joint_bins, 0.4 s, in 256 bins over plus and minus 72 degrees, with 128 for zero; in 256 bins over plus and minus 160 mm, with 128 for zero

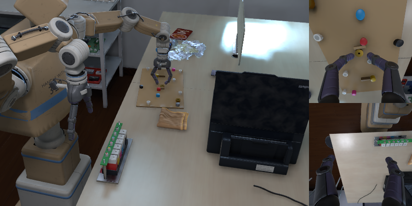R joints 153 36 -113 125 -75 49 86, 281 -246 385, 0 0 -100, 0 100 0, 126, tips 0 -74 146, 0 74 147. L joints 84 61 -121 43 -60 24 84, 339 647 47, 0 -1 -100, -100 -7 0, 32, tips 0 25 146, 0 -24 147. Torso joints 501. Base. Camera 727 -1136 1094, -19 82 -55, 97 25 2

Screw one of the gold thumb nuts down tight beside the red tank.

128 128 128 128 128 128 128 255 128 128 128 128 128 128 126 125 126 121 128 133 128 64 128 128 128 128 128 128 128 128 128 128
